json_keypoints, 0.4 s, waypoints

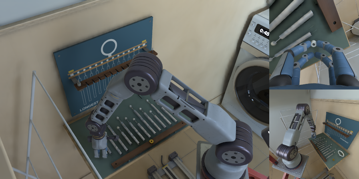R 803 -51 37, 1 0 -100, -24 97 0, 11, tips 18 -14 146, 18 13 146, -18 8 144, -18 -7 144. Base. Camera 505 582 1165, 14 -69 -71, -98 -19 -1
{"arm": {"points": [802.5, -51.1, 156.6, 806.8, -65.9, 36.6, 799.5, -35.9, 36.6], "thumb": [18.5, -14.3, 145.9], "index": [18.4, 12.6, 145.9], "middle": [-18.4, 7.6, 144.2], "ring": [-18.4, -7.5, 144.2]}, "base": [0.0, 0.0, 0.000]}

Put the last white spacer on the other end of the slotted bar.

{"arm": {"points": [778.2, -115.7, 225.9, 778.0, -125.7, 105.9, 780.4, -105.8, 105.9], "thumb": [18.5, -3.1, 141.2], "index": [18.4, -3.5, 139.8], "middle": [-18.4, -3.1, 139.0], "ring": [-18.4, 3.1, 138.9]}, "base": [0.0, 0.1, 0.000]}
